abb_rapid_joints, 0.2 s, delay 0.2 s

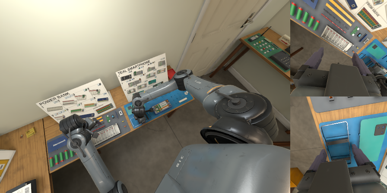R joints 38 37 -79 93 -66 -40 66, 344 -177 35, -1 0 -100, 92 -39 -1, 84. L joints 17 -7 -16 94 -6 -112 23, 495 87 221, 0 0 -100, 0 -100 0, 94. Torso joints 594. Base. Head -52 66. Camera 197 -47 902, 25 -32 -91, -79 -62 0
T_ROB_R: MoveAbsJ [38.5,36.9,-79.0,92.7,-66.4,-39.6,65.7], vmax, fine, tool0;
T_ROB_R: g_MoveTo 83.8;
T_ROB_L: MoveAbsJ [16.9,-7.4,-16.0,93.8,-5.8,-112.2,22.9], vmax, fine, tool0;
T_ROB_L: g_MoveTo 94.0;
Set_torso [593.8];
Set_base [0.0,0.0,0.0];
Set_head [-51.9,66.0];

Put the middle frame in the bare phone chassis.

T_ROB_R: MoveAbsJ [38.2,36.9,-79.2,92.4,-65.5,-39.7,65.1], vmax, fine, tool0;
Set_base [0.1,-0.1,0.0];
